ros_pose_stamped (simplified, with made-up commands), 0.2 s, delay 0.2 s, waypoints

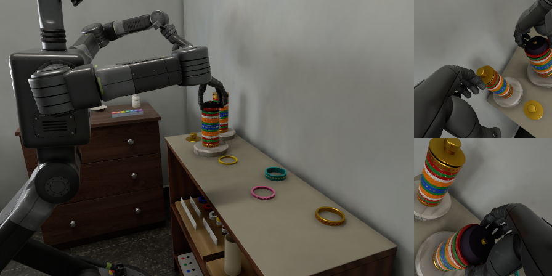R 529 111 197, 0 0 -100, 99 14 0, 66, tips 15 6 124, 21 88 126, 4 86 125, -12 81 122, -28 83 109. L 485 332 332, 0 0 -100, -86 51 0, 67, tips 15 -6 124, 21 -88 125, 4 -88 125, -13 -88 121, -27 -90 108. Base. Camera 119 -982 475, 32 89 -34, 94 -34 -1
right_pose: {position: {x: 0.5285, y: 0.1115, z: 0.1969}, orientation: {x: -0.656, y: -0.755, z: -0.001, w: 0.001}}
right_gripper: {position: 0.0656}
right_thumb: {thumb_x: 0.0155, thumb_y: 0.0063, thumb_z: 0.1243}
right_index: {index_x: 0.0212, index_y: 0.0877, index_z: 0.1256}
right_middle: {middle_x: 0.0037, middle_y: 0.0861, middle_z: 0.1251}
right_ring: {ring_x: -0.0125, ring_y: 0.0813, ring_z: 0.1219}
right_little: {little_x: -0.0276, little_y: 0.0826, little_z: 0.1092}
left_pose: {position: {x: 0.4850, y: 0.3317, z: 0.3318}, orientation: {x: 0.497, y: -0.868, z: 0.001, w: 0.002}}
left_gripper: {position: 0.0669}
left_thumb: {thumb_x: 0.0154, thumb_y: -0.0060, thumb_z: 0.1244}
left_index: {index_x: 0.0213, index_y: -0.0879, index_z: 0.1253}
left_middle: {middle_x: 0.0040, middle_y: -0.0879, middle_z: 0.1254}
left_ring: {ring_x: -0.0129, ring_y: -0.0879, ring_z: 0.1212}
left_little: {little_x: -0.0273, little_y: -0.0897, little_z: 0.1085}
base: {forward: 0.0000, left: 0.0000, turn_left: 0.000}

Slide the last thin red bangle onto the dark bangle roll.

right_pose: {position: {x: 0.5283, y: 0.1116, z: 0.1971}, orientation: {x: -0.657, y: -0.754, z: -0.002, w: 0.001}}
right_gripper: {position: 0.0700}
right_thumb: {thumb_x: 0.0154, thumb_y: 0.0037, thumb_z: 0.1243}
right_index: {index_x: 0.0210, index_y: 0.0904, index_z: 0.1255}
right_middle: {middle_x: 0.0036, middle_y: 0.0887, middle_z: 0.1251}
right_ring: {ring_x: -0.0125, ring_y: 0.0838, ring_z: 0.1219}
right_little: {little_x: -0.0276, little_y: 0.0852, little_z: 0.1093}
left_pose: {position: {x: 0.4854, y: 0.3314, z: 0.3319}, orientation: {x: 0.495, y: -0.869, z: 0.001, w: 0.001}}
left_gripper: {position: 0.0672}
left_thumb: {thumb_x: 0.0154, thumb_y: -0.0062, thumb_z: 0.1244}
left_index: {index_x: 0.0216, index_y: -0.0879, index_z: 0.1253}
left_middle: {middle_x: 0.0041, middle_y: -0.0890, middle_z: 0.1254}
left_ring: {ring_x: -0.0129, ring_y: -0.0881, ring_z: 0.1212}
left_little: {little_x: -0.0272, little_y: -0.0897, little_z: 0.1085}
base: {forward: -0.0001, left: 0.0008, turn_left: 0.000}
